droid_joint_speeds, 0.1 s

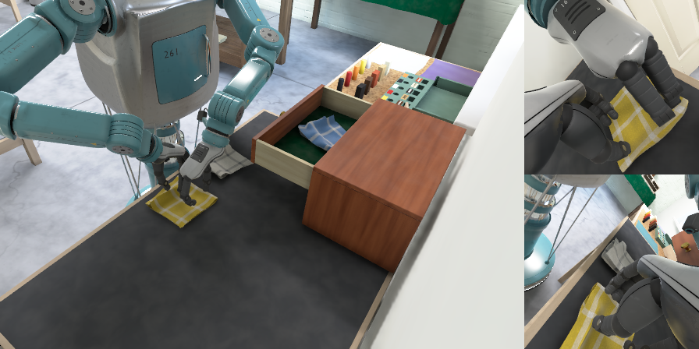R joints 54 76 -69 122 98 -49 -61, 358 -245 42, 11 0 -99, -3 100 0, 38, tips 15 21 124, 21 73 126, 4 73 125. L joints 77 -17 -90 57 77 -48 -18, 431 -237 39, 5 0 -100, -3 100 0, 38, tips 15 -20 124, 21 -73 125, 4 -73 125. Torso joints 276. Base. Camera 926 -669 687, -43 61 -67, 78 62 6

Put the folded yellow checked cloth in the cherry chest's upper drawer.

[-0.09, -0.09, -0.05, -0.11, -0.08, 0.08, -0.05, 0.61, 0.000, 0.000, 0.000, 0.000, 0.000, 0.000, 0.000, 0.000, 0.000, -0.12, -0.03, -0.02, -0.13, -0.01, 0.08, -0.12, 0.60, 0.000, 0.000, 0.000, 0.000, 0.000, 0.000, 0.000, 0.000, 0.000, 0.000, 0.000, 0.000, 0.00]
